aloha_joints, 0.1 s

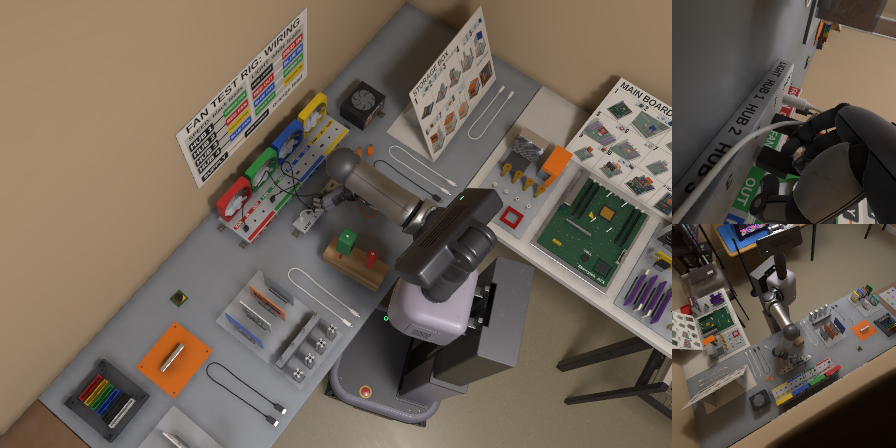R joints 98 17 -28 111 -49 92 -53, 421 -304 839, 76 -23 -60, 36 93 10, 12, tips 15 21 91, 14 56 91, 6 36 63, -8 34 55. Torso joints 826. Base. Camera 221 376 2443, 7 -36 -93, -95 -30 5
[1.712, 0.293, -0.482, 1.939, -0.859, 1.597, -0.924, 0.15, 0.015, 0.021, 0.091, 0.014, 0.056, 0.091, 0.006, 0.036, 0.063, -0.008, 0.034, 0.055, 0.826, 0.000, 0.000, 0.000]

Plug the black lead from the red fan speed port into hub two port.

[1.804, 0.211, -0.552, 1.975, -0.938, 1.451, -0.756, 0.14, 0.015, 0.022, 0.091, 0.014, 0.056, 0.091, 0.006, 0.036, 0.063, -0.008, 0.034, 0.055, 0.827, 0.000, 0.000, 0.000]
